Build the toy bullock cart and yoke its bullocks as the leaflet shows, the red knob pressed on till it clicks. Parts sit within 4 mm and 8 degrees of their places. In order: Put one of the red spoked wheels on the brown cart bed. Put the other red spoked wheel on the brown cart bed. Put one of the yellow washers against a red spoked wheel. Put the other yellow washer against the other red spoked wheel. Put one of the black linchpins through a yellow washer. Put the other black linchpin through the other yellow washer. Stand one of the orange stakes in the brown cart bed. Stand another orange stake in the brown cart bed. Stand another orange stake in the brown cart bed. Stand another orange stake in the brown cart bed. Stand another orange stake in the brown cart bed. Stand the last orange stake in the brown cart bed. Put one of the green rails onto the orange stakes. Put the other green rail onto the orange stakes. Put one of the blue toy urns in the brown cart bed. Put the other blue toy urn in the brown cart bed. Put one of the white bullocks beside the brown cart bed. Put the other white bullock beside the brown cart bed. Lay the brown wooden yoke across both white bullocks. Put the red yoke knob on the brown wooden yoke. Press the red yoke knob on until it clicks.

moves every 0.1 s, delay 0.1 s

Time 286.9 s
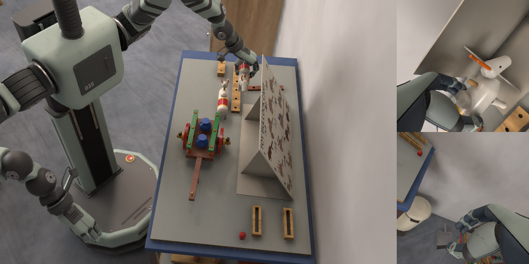C551 R432746358507600495579492440024t513521605i520557605m506558605r492534555e342689384 L546744508498600501401498513035t513489605i520441605m505442605r491464547e480643493

L480491446499501500500e462494482
L480490447e466491493
L480490447e472491499
L481490446e478492502
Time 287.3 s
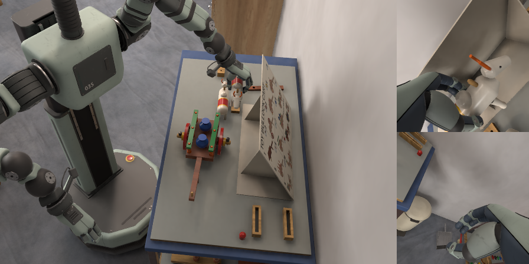C551 R432746358507600495579491440024t513521605i520557605m506558605r492534555e342689384 L538741485498600501401498514035t513489605i520441605m505442605r491464547e466640488

L481490446500501500500e485494504
L481490446e491496504
L480491446e498498503
L480491446e504501501
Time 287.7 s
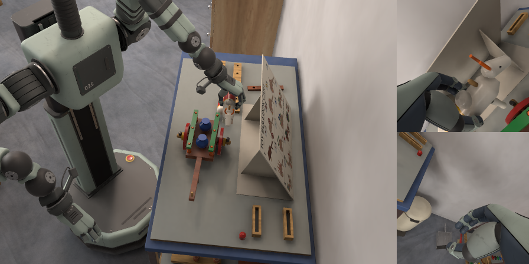C551 R432746358507600495579492440024t513521605i520557605m506558605r492534555e342689384 L530737463499600501401499515035t513489605i520441605m505442605r491464547e461638490

L480490446499501500500e508503497
L480491447t500489499e511507492
L481494447500501500500e514512486
L482504448e517520479
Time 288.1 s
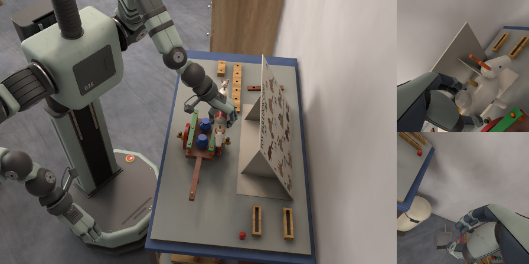C551 R432746358507600495579491440024t513521605i520557605m506558605r492534555e342689384 L521734440499600501401499516035t513489605i520441605m505442605r491464547e465640487

L485515450e520528472
L489530457e523537468
L494541464e525544468
L497549473e525549470
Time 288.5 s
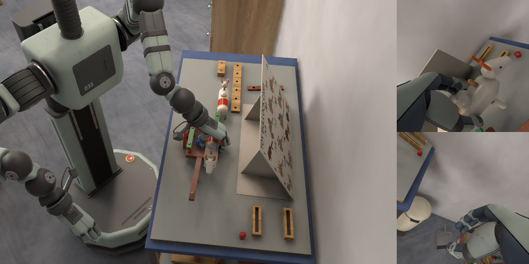C551 R432746358507600495579491440024t513521605i520557605m506558605r492534555e342689384 L515742420499600502401498516035t513489605i520441605m505442605r491464547e474654475

L500551478e524552474
L501551481e516553476
L500549482e508552479
L499539487e504543485
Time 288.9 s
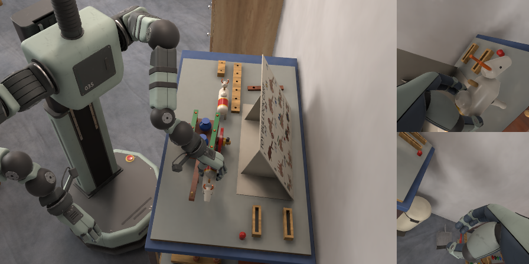C551 R432746358507600495579491440024t513521605i520557605m506558605r492534555e342689384 L515764410499600502401498516035t513489605i520441605m505442605r491464547e480675465

L499528494
L500514499
hold
L500499502
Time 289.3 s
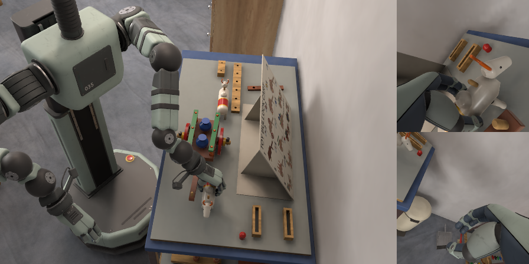C551 R432746358507600495579491440024t513521605i520557605m506558605r492534555e342689384 L514774406499600501401499517035t513489605i520441605m505442605r491464547e481683462

hold
hold
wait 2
L500498502
hold
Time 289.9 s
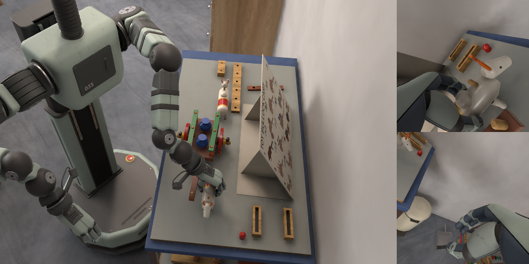C551 R432746358507600495579491440024t513521605i520557605m506558605r492534555e342689384 L514774407499600501401499517035t513489605i520441605m505442605r491464547e481683462

hold
hold
L500500503499501500500
L500502504499502500500
L499502504498502500500
